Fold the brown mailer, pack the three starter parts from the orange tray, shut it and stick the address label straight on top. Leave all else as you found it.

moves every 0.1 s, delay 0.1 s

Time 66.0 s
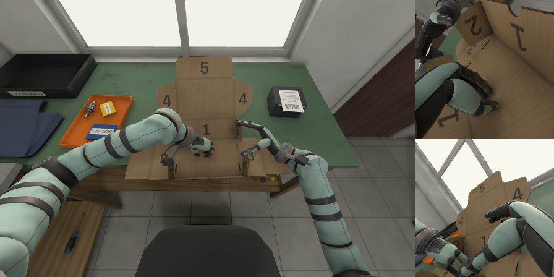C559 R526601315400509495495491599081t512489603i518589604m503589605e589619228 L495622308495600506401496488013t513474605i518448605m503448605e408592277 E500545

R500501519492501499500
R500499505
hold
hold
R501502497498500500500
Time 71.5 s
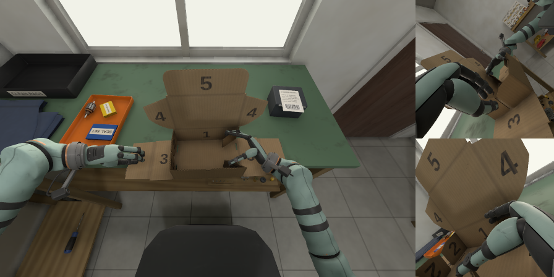C558 R517606306400509497496487599081t515488603i518589604m503588605e581622216 L450602288552583520420555479014t513474605i518447605m503447605e381593212 E500545

Rm498499500 L486517477497494492500t500503500i500497500m500497500
Rm498500500 L485516484500494493500t500501500i500498500m500498500
Rt488495497 L485516486502494493500t500504500i500495500m500496500
L484516486503494493500t500501500i500498500m500499500
L484518487503493493500t500505500i500495500m500495500
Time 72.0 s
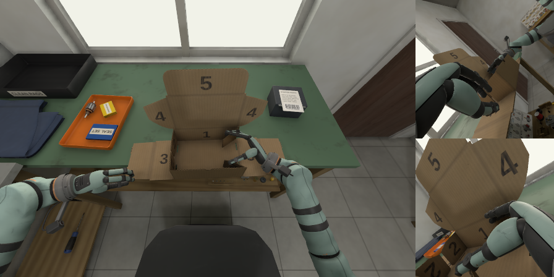C558 R517606306400509497496487599081t516489603i518589604m503589605e581622216 L441611278561574527432567470022t512478605i518443605m503443605e392598190 E500545

Rt487496497 L485523487503493492500
Rt486496497m498500501 L486532486505493490500
L487539486507493488500
Rt486497497 L490540494507493488500
Rt485497497 L493536505506494490500
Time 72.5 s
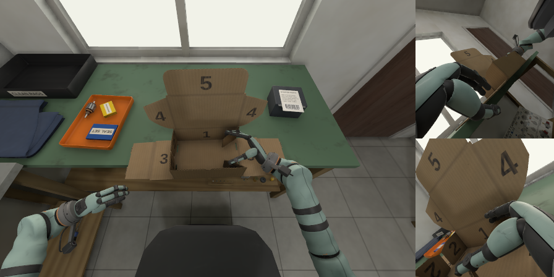C558 R517606307400509497496487599081t516489603i518589604m503590606e581622216 L434627273569558542450581470029t512481605i518440605m503439606e406603182 E500545

Rm498499500 L497528517505496492500
L500519526503497495500
L501509528501498498500
L500501524
L500498514
